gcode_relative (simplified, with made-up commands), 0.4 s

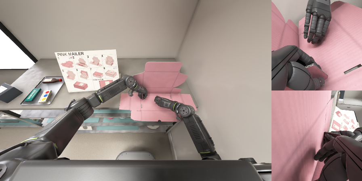R 484 -187 873, 79 0 -61, 4 100 5, 47, tips 11 8 104, 15 64 105, 3 70 105, -10 71 102, -23 73 92. L 505 -53 878, -9 -1 -100, -14 99 0, 0, tips 12 -33 103, 18 -43 104, 4 -43 104, -11 -43 102, -23 -44 91. Base. Head 0 52. Camera 125 -3 1451, 62 0 -78, 0 -100 0

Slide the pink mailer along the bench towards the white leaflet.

T1 G91 G1 X0.1 Y53.8 Z-0.3 A0.0 B0.0 C0.0 S48.6
T2 G91 G1 X-0.7 Y54.3 Z0.1
T2 M100 (thumb) 0.1 1.4 0.3
T2 M100 (index) 0.0 0.0 0.7
T2 M100 (ring) 0.5 1.3 -1.0
